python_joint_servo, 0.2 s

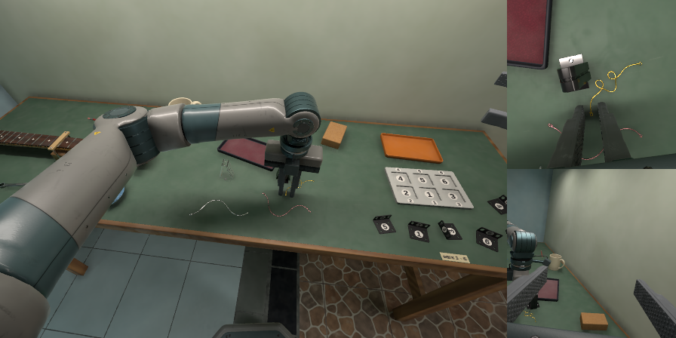R joints -4 54 44 111 122 -69 135, 501 -469 312, 65 75 -7, 76 -65 7, 128. L joints 76 3 -85 96 -104 95 79, 513 -109 12, 0 0 -100, -22 -98 0, 20. Torso joints 635. Camera 131 -5 556, 65 -2 -76, -3 -100 0
right.servo_j([-0.068, 0.942, 0.765, 1.930, 2.137, -1.209, 2.355])
right.gripper.move(0.128)
left.servo_j([1.323, 0.054, -1.481, 1.672, -1.814, 1.667, 1.375])
left.gripper.move(0.020)
torso.move(0.635)

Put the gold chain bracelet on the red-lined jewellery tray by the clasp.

left.servo_j([1.320, 0.054, -1.484, 1.670, -1.815, 1.665, 1.373])
left.gripper.move(0.006)
